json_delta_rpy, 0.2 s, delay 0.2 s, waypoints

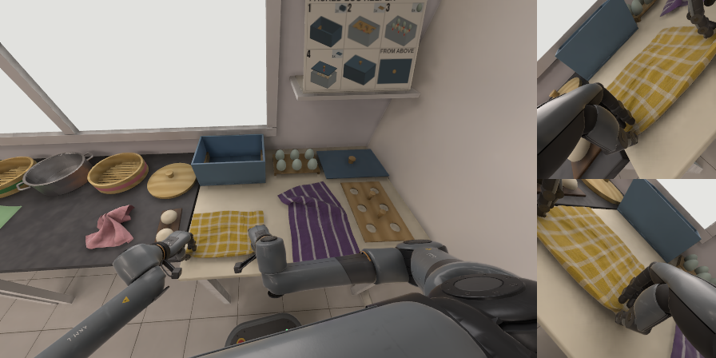R 389 -28 807, -1 0 -100, 99 11 -1, 15, tips 17 30 124, 25 61 126, 6 62 126, -13 42 60. L 420 212 806, -1 -1 -100, -92 38 0, 15, tips 17 -31 124, 25 -61 127, 6 -63 126, -13 -41 61. Base. Camera 127 -16 1458, 66 -14 -74, -20 -98 0

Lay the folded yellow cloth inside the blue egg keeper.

{"right": {"position": {"x": 3.6, "y": 1.4, "z": 8.4}, "rotation": {"roll": -0.7, "pitch": -0.1, "yaw": 0.1}, "grip": 0.63, "thumb": {"thumb_x": 0.5, "thumb_y": -22.0, "thumb_z": -0.4}, "index": {"index_x": 2.1, "index_y": 23.8, "index_z": -2.2}, "middle": {"middle_x": 0.0, "middle_y": 23.0, "middle_z": -0.9}, "ring": {"ring_x": 0.0, "ring_y": -1.0, "ring_z": 7.0}}, "left": {"position": {"x": -0.2, "y": -1.0, "z": 6.1}, "rotation": {"roll": 0.0, "pitch": 0.0, "yaw": -0.5}, "grip": 0.61, "thumb": {"thumb_x": -0.5, "thumb_y": 22.9, "thumb_z": -0.5}, "index": {"index_x": 2.0, "index_y": -24.0, "index_z": -3.0}, "middle": {"middle_x": 0.0, "middle_y": -22.2, "middle_z": -1.0}, "ring": {"ring_x": 0.0, "ring_y": 1.0, "ring_z": 5.0}}}
